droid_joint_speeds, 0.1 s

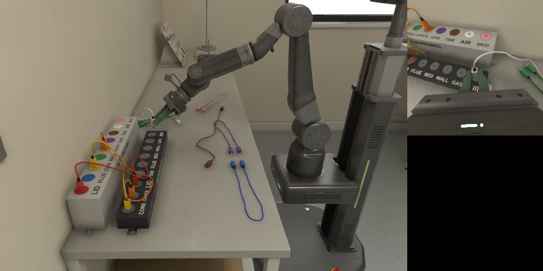R joints -4 24 87 33 23 -41, 662 33 96, 73 26 -63, 33 -94 -1, 13. Torso joints 253. Base. Camera 494 1053 567, -1 -89 -46, -100 1 0

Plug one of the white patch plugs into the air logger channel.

[0.01, 0.08, -0.02, 0.09, -0.04, -0.10, 1.00, 0.000, 0.000, 0.000, 0.00]
